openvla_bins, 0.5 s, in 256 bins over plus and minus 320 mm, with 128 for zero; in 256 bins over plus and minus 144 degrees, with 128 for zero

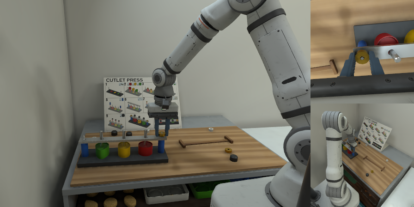R 26 117 845, -3 96 28, -99 2 -15, 28. Base. Camera 469, 3 -96 -29

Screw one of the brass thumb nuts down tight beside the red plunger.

128 128 128 128 144 133 40 128 128 128
